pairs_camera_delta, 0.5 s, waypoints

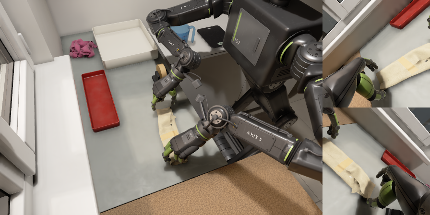R 9 -9 915, -1 64 76, -93 28 -25, 46, tips 15 5 124, 15 88 125, 6 44 74, -10 40 66, -21 39 59. L 65 161 773, -1 64 77, 96 -21 19, 70, tips 15 -5 124, 24 -89 126, 6 -89 125, -10 -40 66, -21 -39 59. Base. Camera 743, 1 -64 -77

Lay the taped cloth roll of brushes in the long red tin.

R: position x=+1 y=+6 z=+7 rotation rx=+0.2 ry=-0.3 rz=-0.4 grip=+1 thumb thumb_x=+0 thumb_y=+1 thumb_z=+1 index index_x=+0 index_y=+0 index_z=+0 middle middle_x=+0 middle_y=-1 middle_z=-1 ring ring_x=+0 ring_y=+0 ring_z=+0 little little_x=+0 little_y=+0 little_z=+0 | L: position x=-2 y=+7 z=+7 rotation rx=+0.1 ry=-0.3 rz=-0.4 grip=+5 thumb thumb_x=+0 thumb_y=+4 thumb_z=+0 index index_x=+0 index_y=-4 index_z=+0 middle middle_x=+0 middle_y=-4 middle_z=+1 ring ring_x=+0 ring_y=+0 ring_z=+0 little little_x=+0 little_y=+0 little_z=+0 | base forward=+0 left=+0 turn_left=+0.0
